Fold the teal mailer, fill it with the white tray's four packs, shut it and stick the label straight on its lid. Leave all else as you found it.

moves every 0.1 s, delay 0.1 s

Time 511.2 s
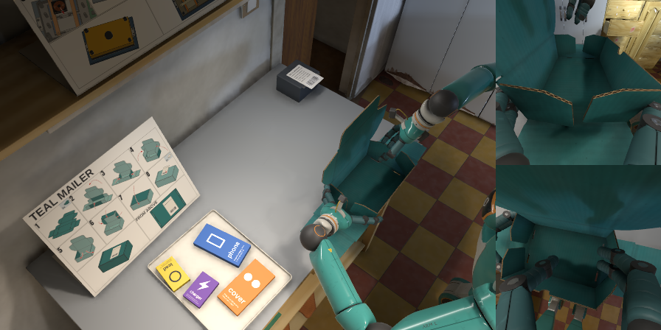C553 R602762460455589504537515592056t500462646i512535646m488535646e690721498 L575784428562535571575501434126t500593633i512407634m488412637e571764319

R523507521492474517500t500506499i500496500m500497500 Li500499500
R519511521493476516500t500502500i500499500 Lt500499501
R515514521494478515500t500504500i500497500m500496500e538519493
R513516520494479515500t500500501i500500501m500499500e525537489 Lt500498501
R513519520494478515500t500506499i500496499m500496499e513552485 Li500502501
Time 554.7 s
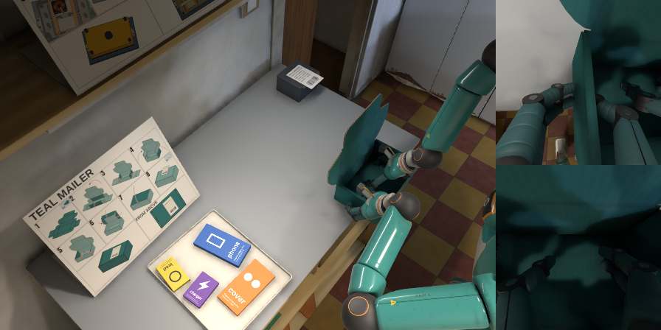C553 R596784455463585538561491579068t500455646i512537646m488542648e648673458 L576785424469580551569482570005t500512643i512491645m488489645e559744329

R505447496498500500500t500506499m500496499 Lt500485493m500515494
R514457489489500505500t500507499 L500502498t500484492i500515493m500515493
R524467483481500510500t500502499m500497499 Lt500482492i500516493m500517493
R525477480477500512500t500501500i500499500m500499500
R517482478476499513500t500504500i500496500m500496500
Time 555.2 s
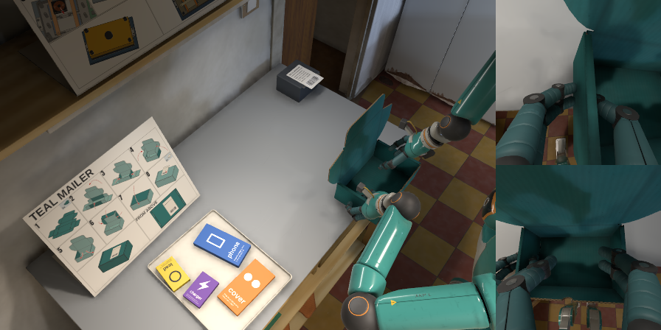C553 R603760449454586521561513578062t500458645i512537646m488538647e668654462 L576784424469580551569482570005t500512643i512491645m488490645e559744329

R495491479476499513500t500503500i500500501m500499500 Lt500482491i500517492
R473496481475500513500t500503500i500498500m500497500
R462500482475500513500i500501500m500500499
R460500482475499514500m500499500
R460500482476499514500t500501500
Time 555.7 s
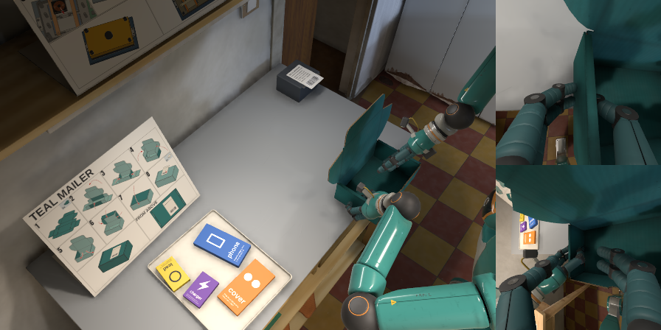C553 R593755436434573483551561561057t500462645i512536647m488536646e681667482 L575785424469580551569482571004t500512644i512492645m488490646e559744329

R460499482475500514500i500499500
R459500481475500514500t500501500i500499500
R459502483476500514500
R459510489479500512500
R463517495483500509500
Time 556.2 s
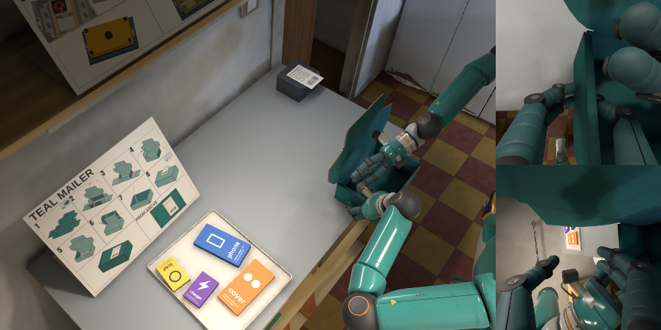C553 R571754426420541456532591526056t500463645i512535647m488535647e676703493 L576785424469580551569482571004t500512644i512492645m488490646e559744329

R477513498490500506500
hold
R499501499 Lt500487494i500513493m500512494
Lt500489495i500512494m500511495
R499502500
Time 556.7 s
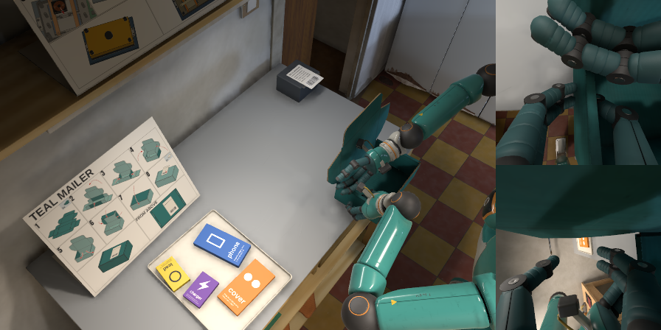C553 R563758425418529452525596515056t500463645i512535647m488535647e673722491 L576784424469580551569482571005t500513644i512491645m488490645e559744329

hold
R500505502500502500500 Lt500492497i500509496m500508497
R501512505500505500500 Lt500494498i500508496m500506497
R502515505500505500500 Lt500496499i500506497m500505498
R501514502500503500500 Lt500497499i500505497m500504498
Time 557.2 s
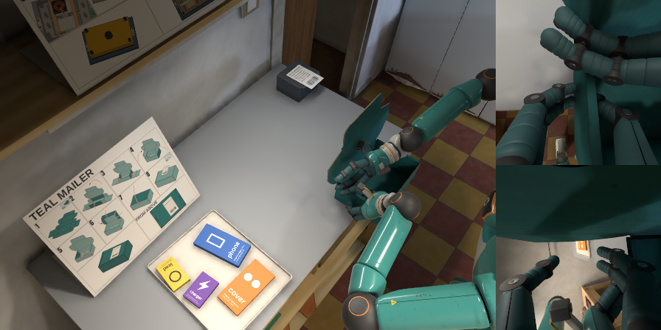C553 R563761426415530456526596514055t500463645i512535647m488535647e674726491 L576785424469580551569482570006t500514644i512491645m488490645e559744329

R500514500i500501500m500501500 L500500500501500500500i500505498m500503499
R500517501i500503500 Lm500504499
R499518501i500506500m500506500
Ri500509501m500508500 Lt500497499i500505498m500504499
Ri500512501m500512500
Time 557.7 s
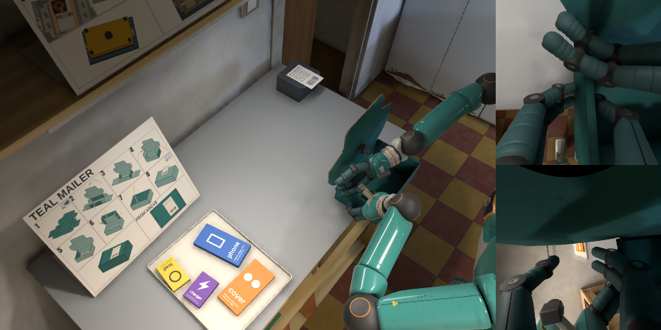C553 R563764426415530457527595514047t500463645i512527646m488527646e674729490 L576785424469580551569482570007t500514645i512491646m488490646e559744328

Ri500515501m500514501 Lt500496499
Ri500516501m500516501 Lt500495498i500506497m500505498
Ri500518501m500518501 Lt500494498i500507497
Ri500519500m500519500 Lt500495498
R499515502i500521500m500520500 Lm500506498
R499517503i500521500m500521499 Lt500497499i500505498m500504499
R499519503i500522499m500521499
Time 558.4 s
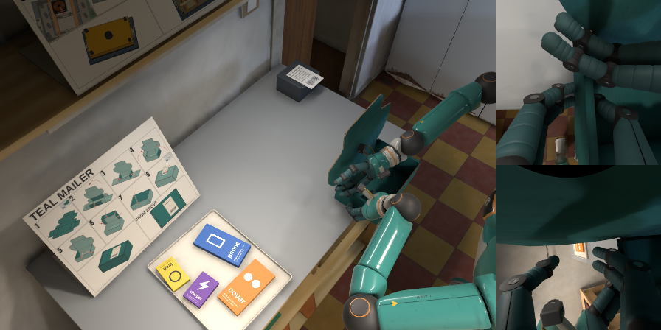C553 R563763426415531457527595514050t500463645i512530646m488530647e674729490 L576785424469580551569482570006t500514645i512491645m488490646e559744328

Ri500523499m500522499
Ri500523499m500523499 Lt500498499i500504499m500503499
Ri500524499m500523499 Lt500499500i500501500m500501500
Ri500524499m500524499 Lt500501500i500499500m500499500
Ri500525499m500524498 Lt500503500i500498500m500498500
Ri500525499m500524498 Lm500498499
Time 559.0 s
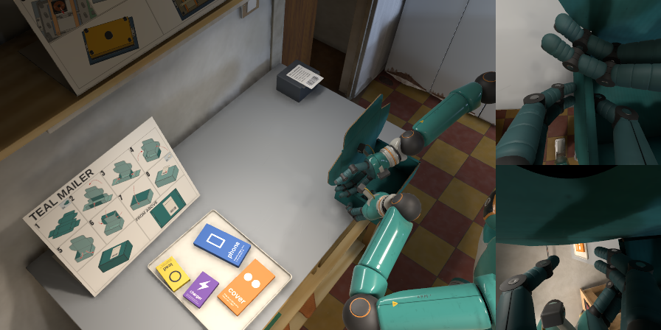C553 R563763426415531457527595515052t500463645i512532646m488532647e673728490 L576785424469580552569481570008t500515645i512490646m488489647e559744329

Ri500526499m500524498
Ri500525498m500524498 Lt500499500
Ri500525498 Li500498500m500498500
Ri500525498 Lt500496501i500502501m500503501
Ri500525498 Lt500496501
Rm500523497 Lt500498500i500502500
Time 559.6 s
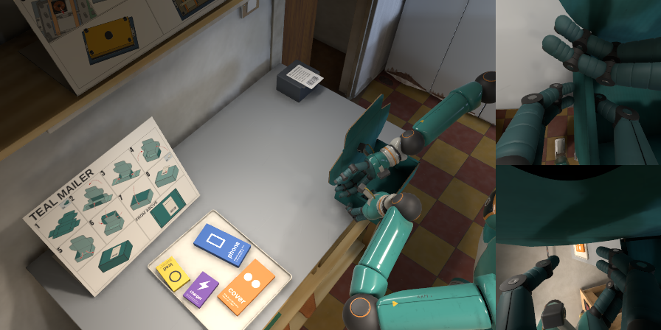C553 R563763426415531457527595515055t500463645i512534647m488535647e673728490 L576785424469580552569481570010t500515646i512488647m488487647e559744329

Ri500525498 Lt500498499i500501499m500500499
Lt500495497i500503498m500502498
Lt500493497i500504498m500503498
Ri500525498 Lt500493497i500504498m500504498
Li500504498
Rm500523498 Lt500492497i500506498m500505498
Li500505498
Ri500525497
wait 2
R504500504 Lt500491496i500506498m500506498
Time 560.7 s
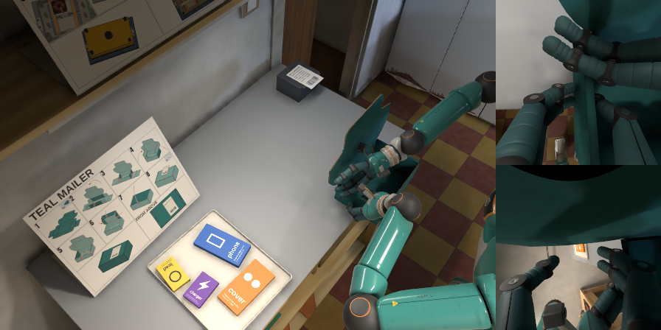C553 R563762426415531457527595515056t500463645i512536647m488537647e673728490 L576785424469580552569481570006t500513645i512491646m488489646e559744329

R511480506498499501500m500521497e513489509 Lt500487494i500509496m500508497
R528476510498498502500i500519498m500515498e530489515 Li500508497
R544482514i500497500m500497500 Lm500508497
R552494516i500482502m500484502 Li500509497m500509497
R552500516i500480502m500481502 L501501500t500484493i500511496m500511496
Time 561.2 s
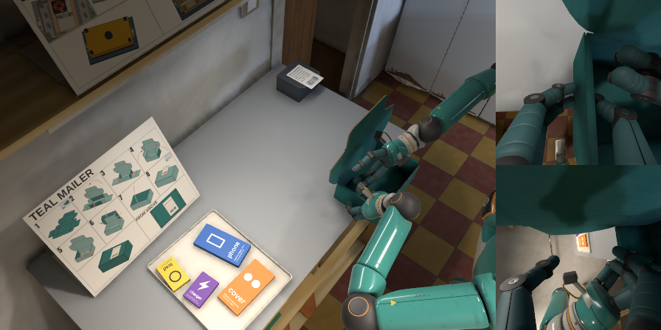C553 R577754431415530456526595514074t500463645i512555645m488554645e685722496 L576784424468580552569482570005t500513645i512491646m488490646e559744329

R552501517i500485501m500485501 L500495500t500478489i500516493m500516493
R552501517i500492500 L500489500t500477488i500517492m500517492
R552500519 L500492500m500518492
R549498522 L501498500
R543493529 Li500517491
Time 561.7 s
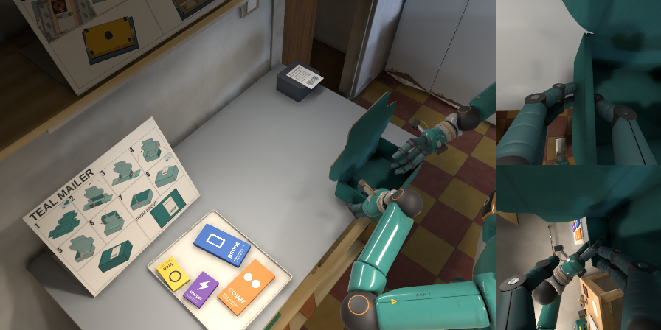C553 R606753441415529456526596514057t500463645i512537647m488536647e716717501 L575781424469580551569482570004t500512645i512492646m488490646e558742329

R538489536
R535487539
R531488538501499499500t500498500i500502500m500502500
R520494529506498495500
R509502520511498491500
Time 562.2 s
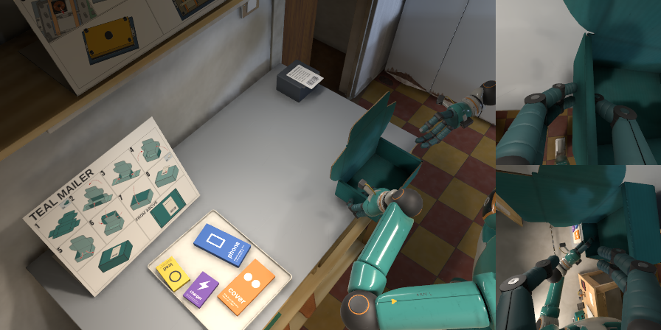C553 R625747461416531456527595516057t500462645i512537647m488536647e742700494 L576781424469580552569482570004t500512645i512492646m488490646e558742329

R503506515514498489500t500497500i500503500m500503500
R503507515515499488500t500497500m500503500
R504507515516499488500
R504507515517498487500t500496500i500504500m500504500
R504508517519497485500e487483500
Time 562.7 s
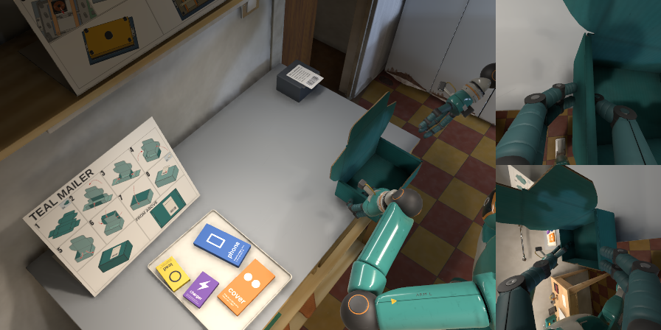C553 R628750469427559466544579542064t500459645i512540647m488540647e741689492 L576781424469580551569482570004t500512645i512492646m488490646e558742329

R505510521522497483500t500496500i500504500m500504500
R505510522524498482500t500497500i500504500m500504500
R506511522524498482500t500496500i500504500m500504500
R505511521523497482500t500496500i500504500m500504500
R505510520522498483500m500503500e468485501
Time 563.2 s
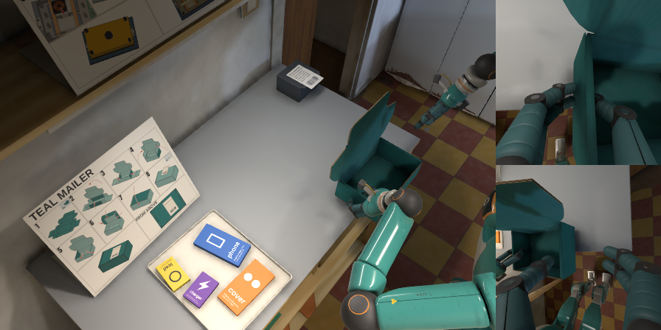C553 R632756482452587494560538570075t500453645i512545647m488545647e732681492 L576781424469580551569482570004t500512645i512492646m488490646e558742329

R503506512514499490500
R501502503505499496500
hold
R500501500500500500500
hold
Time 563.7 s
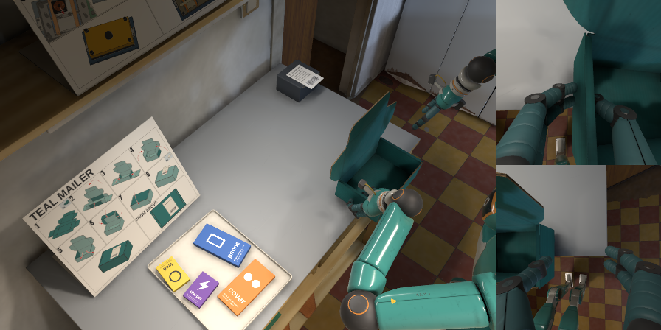C553 R634758486464593509562517576079t500451645i512547647m488547647e724677493 L576781424469580551569482570004t500512645i512492646m488490646e558742330

hold
hold
hold
L501500499
hold
hold
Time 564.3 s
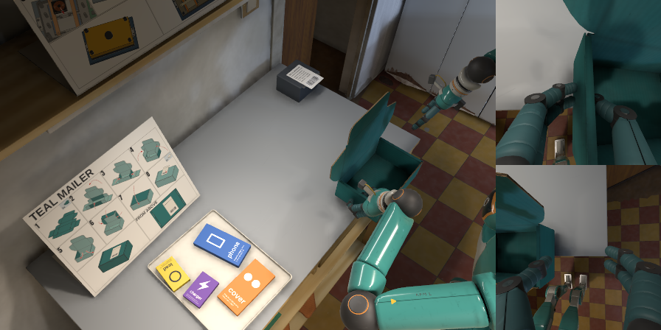C553 R633758486463593509562517576079t500451645i512547647m488547647e724677493 L576781424469580551569482570004t500512645i512492646m488490646e558742329

hold
B502502500
B508507500
B516514500
B524520500
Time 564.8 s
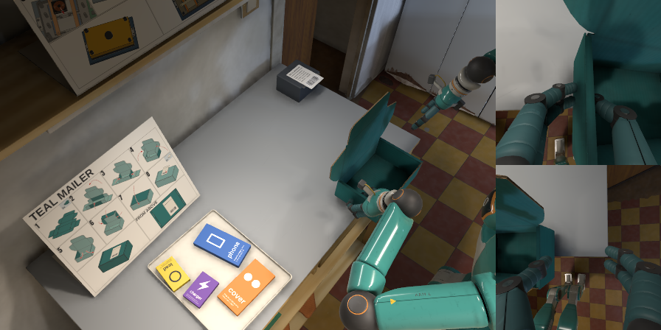C553 R632758486463592509562518576079t500451645i512547647m488547647e722677493 L575780424468580551569482570004t500512645i512492646m488490646e556742329

B530526500
B534530501
B537532501
B538532500
B536531500
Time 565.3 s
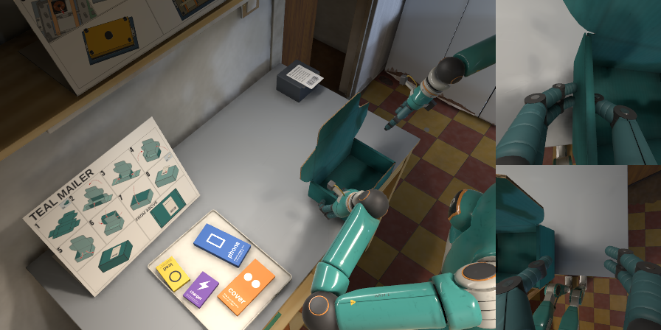C553 R609758486463593509562517576079t500451645i512547647m488547647e700677493 L552781423468580551568482571004t500512645i512492646m488490646e534742329

B532528500
B527523500
B521517500
B512511501
B505504500
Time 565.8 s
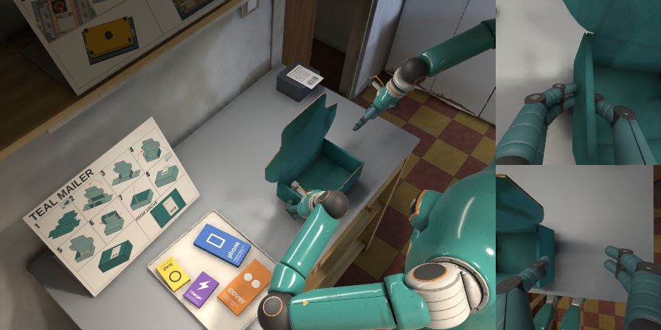C553 R587758486464593509562517576079t500451645i512547647m488547647e678677493 L529781423469580551568481570004t500512645i512492646m488490646e512742329

hold
hold
hold
hold
hold
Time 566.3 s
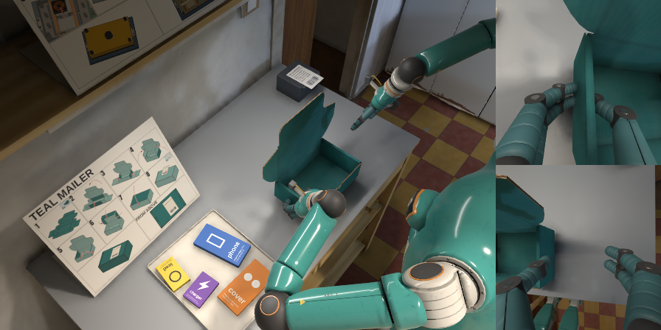C553 R586758486463593509562517576079t500451645i512547647m488547647e677677493 L529781424468580551569482570004t500512645i512492646m488490646e511742329

hold
hold
L487501500500501500500
L476503500
L482508499
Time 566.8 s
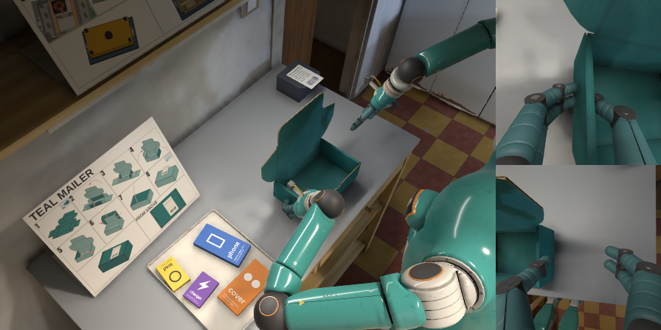C553 R586758486463593509562517576079t500451645i512547647m488547647e676677493 L526781424469580551569482570004t500512645i512492646m488490646e511742328

L493511499501501500500t500480489i500516492m500515493
L499507500t500484492i500513494m500512495
L500502500500500500500t500489495i500509496m500508497
Lt500496499i500503499m500503499
Lt500501500i500499500m500499500
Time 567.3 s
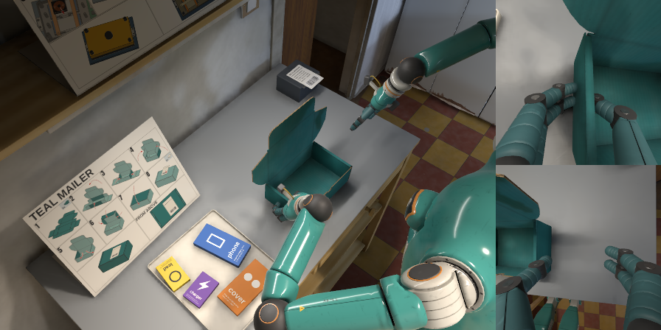C553 R586758486463593509562517576079t500451645i512547647m488547647e676677493 L521785424469580552570482569005t500512645i512492646m488490646e511742325

Lt500502500i500498500m500498500
Lt500503500i500497500m500497500
hold
hold
Li500497500m500498500
Lt500503500i500494500m500496500
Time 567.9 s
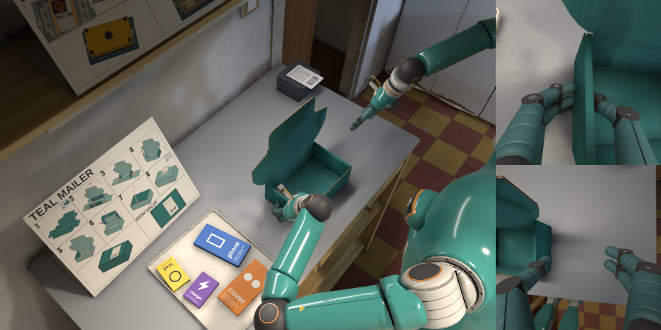C553 R586758486463593509562517576079t500451645i512547647m488547647e676677493 L521785424469580552570482569012t500516645i512488646m488486646e511742325

L500499500i500494500m500495500
L500498500t500504500i500495500
L501495499t500505500i500494501m500495501
L502491498
L504481497t500505500i500494500m500494500
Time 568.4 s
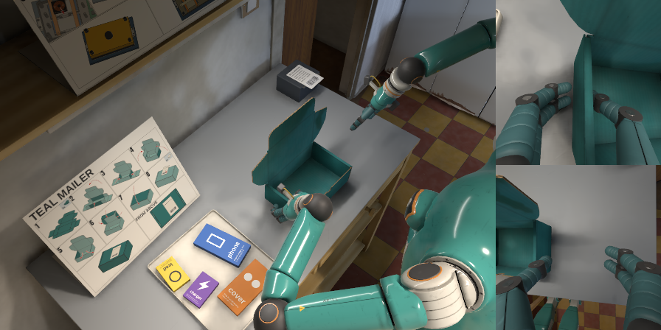C553 R586758486463593509562517576079t500451645i512547647m488547647e676677493 L522784423469580552570482569022t500521645i512481646m488481646e511741325

L505473496i500496500m500496500
L505475496t500505500i500494500m500494500
L505479496i500496500m500496500
L504481496t500506500i500494500m500494500
L504482497t500504500i500497500m500496500
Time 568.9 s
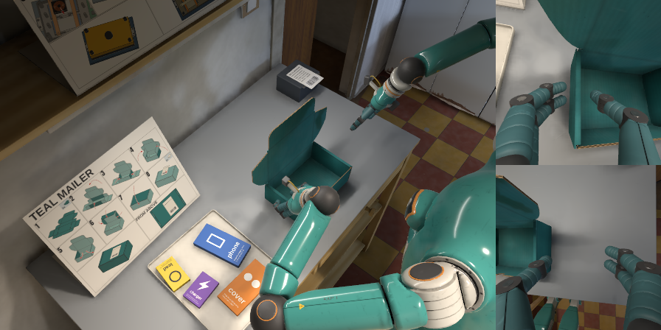C553 R586758486463593509562517576079t500451645i512547647m488547647e676677493 L524772421469580552570482569036t500527646i512474647m488474647e509736325

L505483497t500506500i500494500m500494500
L504484496
L502490498
L501497499
hold
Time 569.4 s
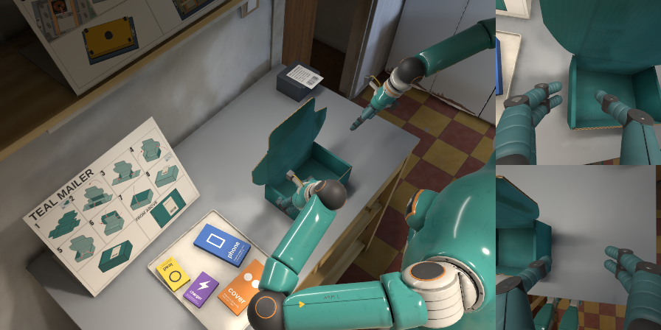C553 R586758486463593509562517576079t500451645i512547647m488547647e676677493 L526763419469580552570482569049t500534645i512467647m488468647e508731326

hold
L492493482488498492500t500503500i500497500m500497500
L484487463476496484500t500504500i500496500m500496500
L481484457473495482500t500505500i500495500m500495500
L479486460473495483500
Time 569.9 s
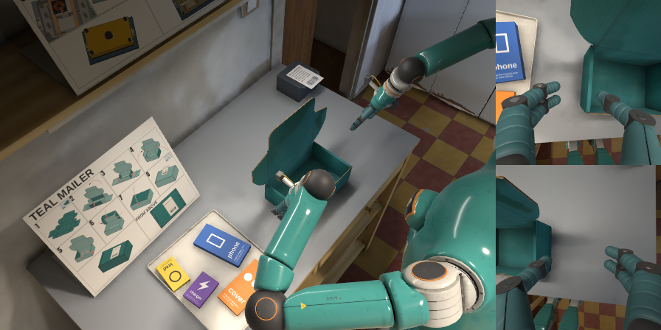C553 R586758486463593509562517576079t500451645i512547647m488547647e676677493 L522760409480593532564488576055t500537645i512465647m488465647e506724324

L474488470478496486500t500504500i500495500m500495500
L468492481484496489500t500504500e499484502
L460497493490495493500t500505500i500495500m500495500e499488505
L454501502495494497500
L453508505498495500500t500505500i500495500m500495500
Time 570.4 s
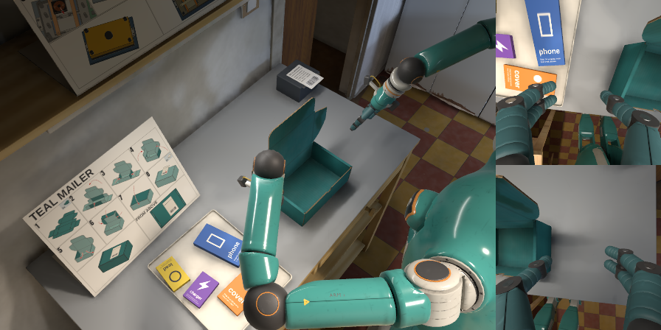C553 R586758486463593509562517576079t500451645i512547647m488547647e676677493 L505756397500600501556499583067t500543645i512459647m488459647e506715323

L456513503499496501500
L460522498500496501500t500505500i500495500m500494500
L463530493500497501500m500496500
L466536489500497501500t500505500i500494500m500495500
L470535488500497501500i500496500m500496500
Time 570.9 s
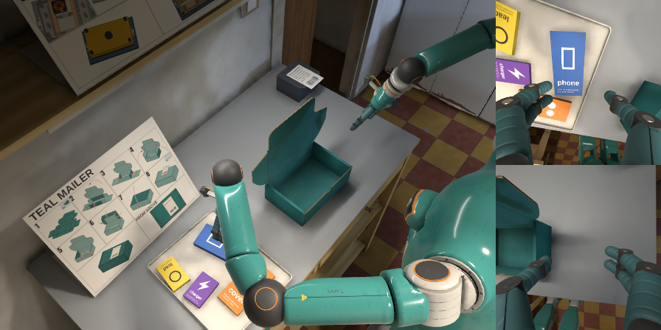C553 R586758486463593509562517576079t500451645i512547647m488547647e676677493 L483767396501600500549500587079t500549646i512453647m488452647e506718326

L482522492
L494507497
L500500500
hold
L500503500
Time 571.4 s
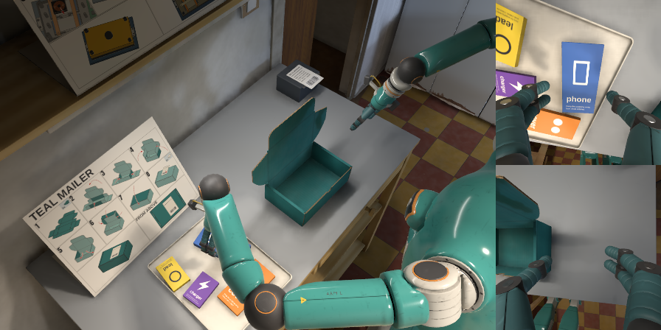C553 R586758486463593509562517576079t500451645i512547647m488547647e676677493 L476775393500600500547500588085t500552646i512450647m488449647e506721325

L500514501
L500524501m500501500
L499525501
L499521501
L500518500
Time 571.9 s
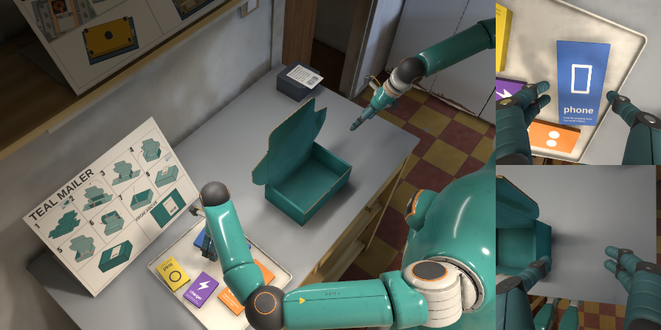C553 R586758486463593509562517576079t500451645i512547647m488547647e676677493 L476784393500600500547500588085t500551646i512450647m488450647e506725326

L500514500
L500508500
L501505500
hold
hold
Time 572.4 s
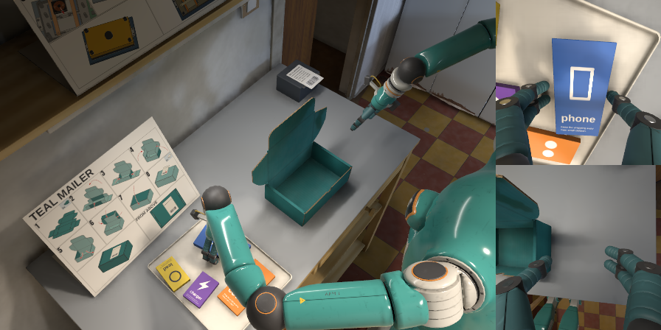C553 R586758486463593509562517576079t500451645i512547647m488547647e676677493 L476788393499600499547501588085t500552646i512449646m488449646e507727326

L500502500i500501500
L500500500t500496500i500505500m500505500
L500499500t500488500i500512500m500512500
Li500512500m500512500
Lt500501500i500501500m500505500
Lt500499500i500501500
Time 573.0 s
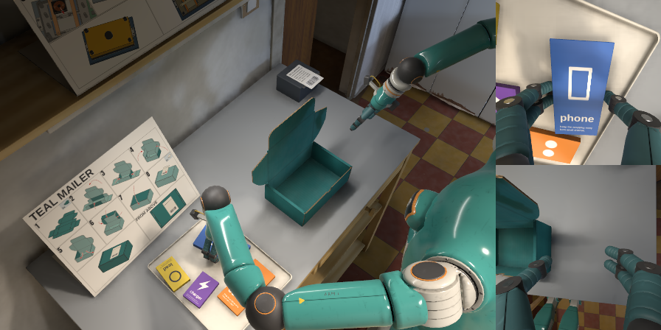C553 R586758486463593509562517576079t500451645i512547647m488547647e676677493 L476788393500600499547500588071t500545646i512457647m488457646e507727326

Lt500492500i500506500m500506500
L500499500t500486499i500511500m500510500
L500491500t500488499i500510499
L500483500t500484498i500514499m500515499
L500479500i500514498
L500480500m500514498
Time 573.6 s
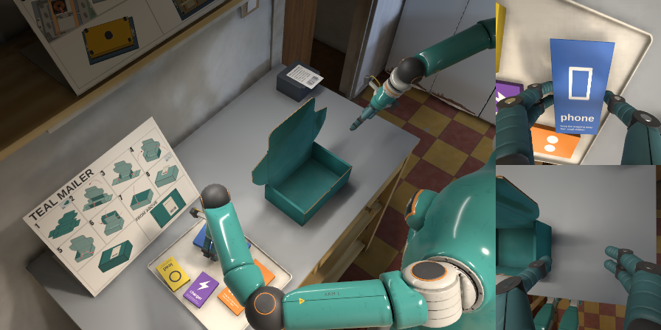C553 R586758486463593509562517576079t500451645i512547647m488547647e676677493 L476784393500600500547500588069t500544646i512458647m488458647e507726326

L500488500
L500496500
hold
hold
L508480503500497500500
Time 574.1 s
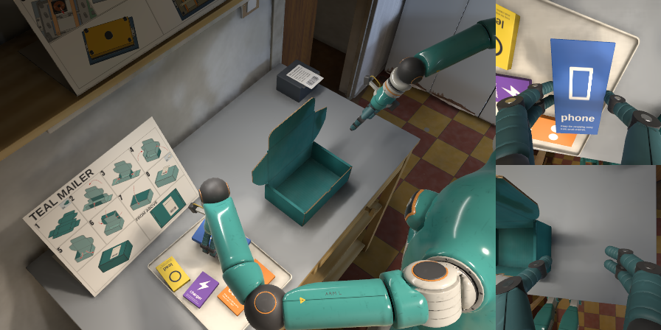C553 R586758486463593509562517576079t500451645i512547647m488547647e676677493 L476779393500600500547500588069t500545646i512459647m488459647e506723326

L517460507500493500500
L528450510500487500500
L539453510500481499500
L548465503500474499500e500484496
L552478496500467499500e500482489
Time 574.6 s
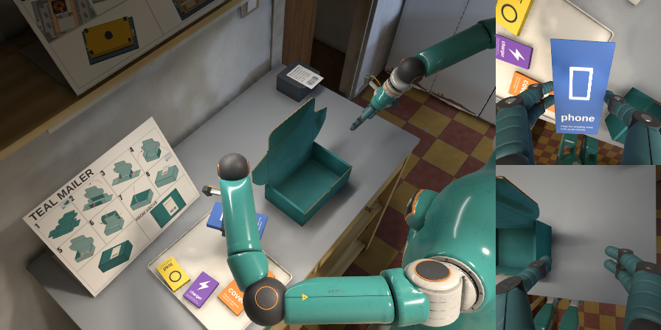C553 R586758486463593509562517576079t500451645i512547647m488547647e676677493 L491758397500600500525500597069t500545646i512459647m488459647e506716326

L549489497500463499500e500487494
L543496506500462499500
L536498524500462499500
L531501540500463499500
L531505550500469499500e504497552
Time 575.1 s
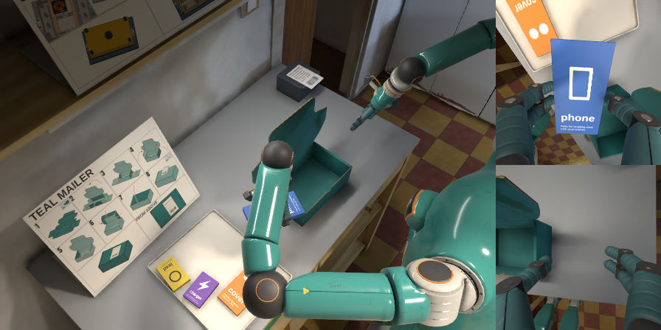C553 R586758486463593509562517576079t500451645i512547647m488547647e676677493 L514754403500600500457500590069t500545646i512459647m488459647e505711329

L534509554500477499500e508495555
L537513553500486499500e513501556
L538517551500492500500
L538517551501493500500
L536520547501494500500
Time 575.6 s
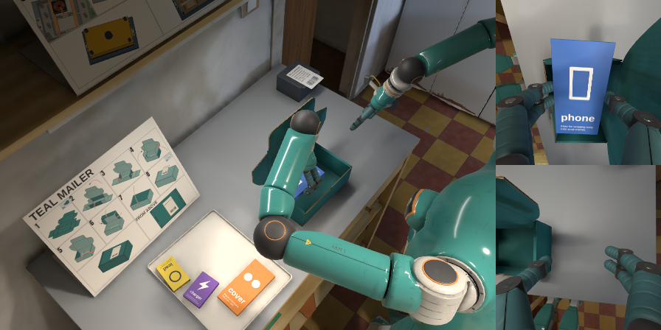C553 R586758486463593509562517576079t500451645i512547647m488547647e676677492 L533761432500600499430501571069t500545646i512459646m488459647e511712359

L523529531
L510538514501499500500
L502544503
L500542500
L500532500
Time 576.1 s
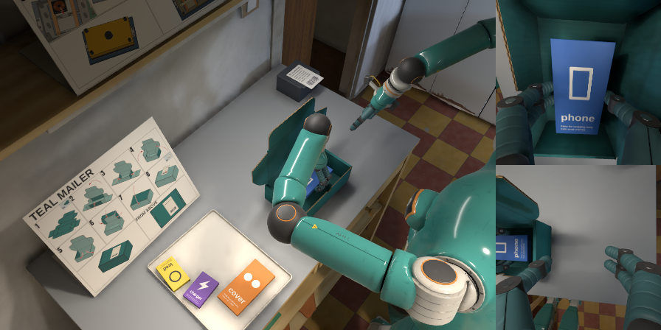C553 R586758486463593509562517576079t500451645i512547647m488547647e676677493 L542780444500600500426501568069t500545646i512459646m488459647e519721374

L501521500
L500510500
L500504499t500487499i500509499m500510499
Lt500496500i500503500m500503500
Lt500501500i500499500m500499500
Lt500502500i500498500m500498500
Lt500503500i500497500m500497500
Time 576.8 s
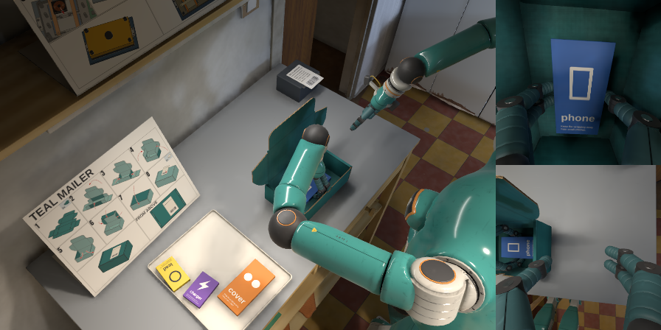C553 R586758486463593509562517576079t500451645i512547647m488547647e676677493 L542788444500600500427500568071t500546646i512458646m488458647e520727373

Lt500504500i500495500m500495500
Lt500505500i500492500m500493500
L500500500t500502500i500492500m500492500
Li500493500m500493500
Lt500499500
Li500501500
